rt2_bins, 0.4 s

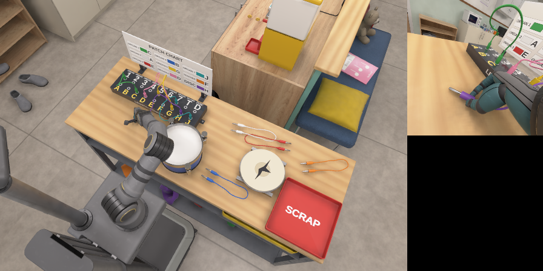R 465 283 14, -22 29 -93, 79 61 0, 1, tips 12 29 104, 13 49 105, 6 37 56. Base. Camera 9 -381 1259, 39 22 -89, 49 -87 0

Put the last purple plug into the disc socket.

0 131 125 172 116 119 119 255 129 129 128 128 128 128 128 128 125 128 128 128
